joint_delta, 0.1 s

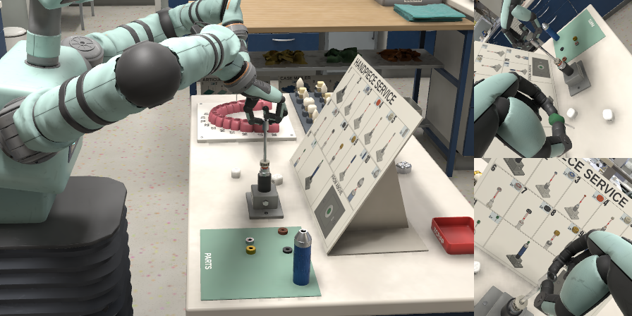R joints 122 66 -91 120 -123 75 -110, 498 -82 180, 2 21 -98, 100 0 2, 3, tips 15 27 90, 16 48 92, 5 37 56. L joints 85 71 -46 113 131 -84 18, 455 129 185, 0 0 -100, -34 94 0, 4, tips 15 -27 90, 16 -48 92, 5 -38 54. Torso joints 209. Base. Camera 367 -1280 642, 6 91 -40, 100 -6 0

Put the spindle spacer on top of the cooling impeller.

R496499498502494497505497t500503499i500497499m500500500 L500500500500500500500496t500497499i500504498m500500500 B500500500
